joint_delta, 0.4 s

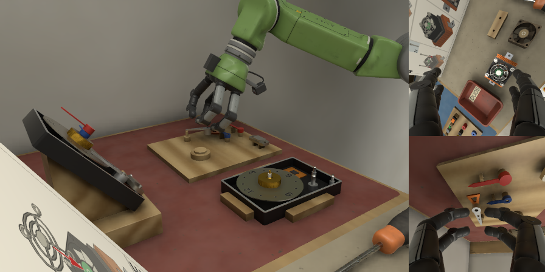R joints 65 -11 59 65 164 103 28, 367 -644 34, 45 -29 -85, 54 84 0, 23, tips 19 -19 131, 18 20 131, -18 21 130, -18 -20 130. L joints -26 42 -4 100 122 145 151, 611 -56 147, 39 -19 -90, -92 -10 -38, 126, tips 18 74 147, 18 -74 147, -18 -74 147, -18 74 147. Torso joints 685. Camera 887 -235 273, -74 -57 -37, -60 80 -3

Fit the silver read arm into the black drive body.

R499508478513500498501489t500504500i500492500m500493500r500508500 L500498503498501499501500
